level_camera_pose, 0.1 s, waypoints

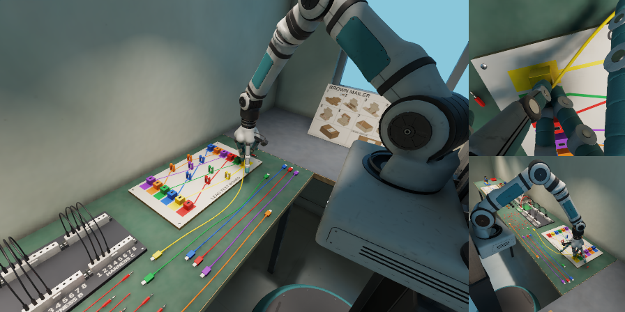R 83 549 860, 0 100 0, -96 0 27, 0, tips 0 -6 150, 96 -31 143, 5 6 151, -6 4 150, -93 -30 144. Base. Camera 1367, 4 54 84, 100 -7 0
R521637465500600500404500527000t500500500i500500500m500500500r500500500l500500500 B500500500

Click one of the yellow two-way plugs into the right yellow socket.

R520637465t500515492i504499497m491489493r509491494l504501501
